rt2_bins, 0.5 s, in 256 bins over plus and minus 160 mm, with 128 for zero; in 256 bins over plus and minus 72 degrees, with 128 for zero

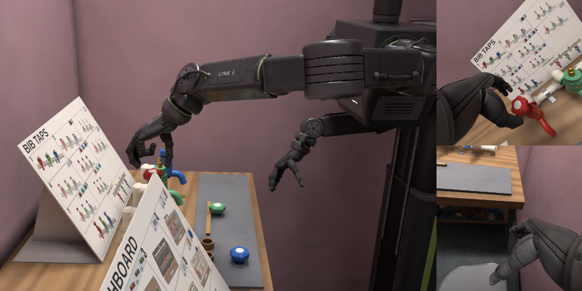R 207 -198 -25, -3 54 -84, 84 -44 -31, 81, tips 13 -10 103, 18 89 104, 3 90 105, -11 90 102, -24 88 86. L 611 171 206, 0 0 -100, -99 10 0, 50, tips 12 -8 105, 20 -71 105, 5 -70 105, -8 -34 55, -18 -33 50. Camera 573 1100 570, -11 -94 -33, -99 10 3

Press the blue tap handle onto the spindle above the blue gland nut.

0 128 128 128 128 128 128 0 128 128 128 128 128 128 128 128 128 128 128 128 128 128 128 101 148 134 128 128 114 90 128 128 128 128 128 128 128 128 128 128 128 128 128 128 128
